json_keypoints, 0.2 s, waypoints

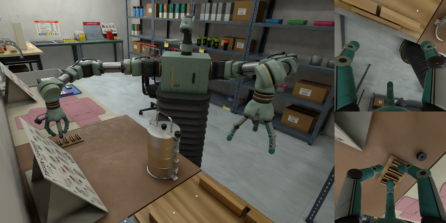R 395 -620 935, 0 1 -100, -74 -67 -1, 39, tips 0 -27 146, 24 14 147, -24 14 146. L 572 255 1110, 0 0 -100, 9 -100 0, 142, tips 0 81 147, 70 -40 146, -70 -41 146. Base. Camera 1208 -12 1499, -90 -7 -43, -9 100 4
{"right": {"points": [394.6, -620.5, 1055.2, 416.6, -599.7, 935.3, 372.8, -639.5, 935.0], "thumb": [0.0, -27.3, 146.1], "index": [24.2, 13.6, 146.7], "middle": [-24.0, 13.9, 146.5]}, "left": {"points": [572.5, 254.9, 1229.8, 579.3, 174.1, 1109.9, 565.3, 335.6, 1109.8], "thumb": [0.0, 80.6, 147.2], "index": [69.8, -39.9, 146.4], "middle": [-70.1, -40.8, 146.3]}, "base": [0.0, 0.0, 0.000]}

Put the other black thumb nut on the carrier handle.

{"right": {"points": [379.7, -719.4, 1035.2, 400.4, -698.2, 915.2, 359.2, -740.5, 915.2], "thumb": [0.0, -27.4, 146.1], "index": [24.3, 13.7, 146.6], "middle": [-23.2, 14.0, 146.4]}, "left": {"points": [572.9, 255.5, 1230.0, 579.2, 174.7, 1110.2, 565.6, 335.8, 1109.9], "thumb": [0.0, 80.2, 147.2], "index": [69.9, -40.0, 146.3], "middle": [-69.7, -40.5, 146.8]}, "base": [0.1, -0.1, 0.001]}
